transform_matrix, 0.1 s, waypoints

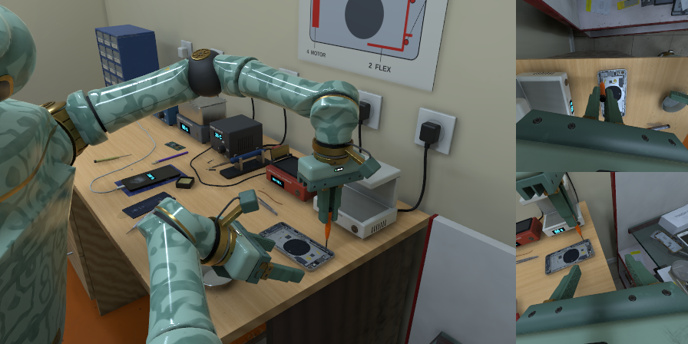R 555 43 82, 73 38 -56, 46 -89 1, 80. L 652 155 95, 0 0 -100, -93 -37 0, 10. Base. Camera 520 -506 529, 0 89 -46, 100 -1 -2
right matrix: 0.498 0.462 0.733 0.555 0.265 -0.887 0.379 0.043 0.826 0.005 -0.564 0.082; gripper: 0.080
left matrix: 0.370 -0.929 0.001 0.652 -0.929 -0.370 0.003 0.155 -0.003 -0.002 -1.000 0.095; gripper: 0.010
base: 0.000 0.000 0.000

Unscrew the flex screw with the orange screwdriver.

right matrix: 0.502 0.460 0.732 0.555 0.262 -0.888 0.378 0.043 0.824 0.002 -0.566 0.083
left matrix: -0.308 -0.951 0.003 0.652 -0.951 0.308 0.002 0.155 -0.003 -0.003 -1.000 0.095; gripper: 0.001
